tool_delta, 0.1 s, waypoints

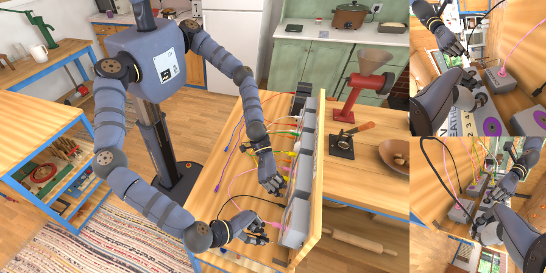R 125 659 230, 75 58 -31, 38 0 92, 2, tips 15 34 124, 16 57 126, 7 45 64, -11 43 56, -22 42 51. L 221 657 385, 69 59 -42, 52 0 85, 12, tips 15 -28 124, 16 -67 126, 6 -44 74, -10 -40 65, -21 -39 59. Base. Camera 1691, -5 70 71, 100 7 0

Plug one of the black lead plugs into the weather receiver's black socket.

R509501477501500501498t501510498i501490497m500500500r500500500l500500499 L511497476500500500499t500500500i499500500m500500500r500500500l500500500 B500500500
